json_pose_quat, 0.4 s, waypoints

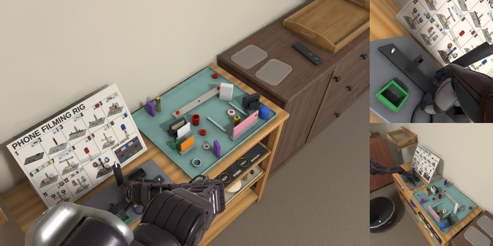R 403 -386 15, -1 -5 -100, 94 -33 0, 16, tips 15 19 91, 14 59 92, 6 37 52, -9 36 47, -18 35 42. Base. Camera -92 73 1184, 32 -56 -76, -87 -49 -1
{"arm": {"position": [0.403, -0.386, 0.015], "rotation": [0.015, 0.815, 0.579, -0.019], "gripper": 0.016, "thumb": [0.015, 0.019, 0.091], "index": [0.014, 0.059, 0.092], "middle": [0.006, 0.037, 0.052], "ring": [-0.009, 0.036, 0.047], "little": [-0.018, 0.035, 0.042]}, "base": [0.000, 0.000, 0.000]}

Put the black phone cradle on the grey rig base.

{"arm": {"position": [0.402, -0.385, 0.015], "gripper": 0.024, "thumb": [0.014, 0.014, 0.091], "index": [0.013, 0.063, 0.092], "ring": [-0.009, 0.036, 0.046], "little": [-0.018, 0.035, 0.043]}}
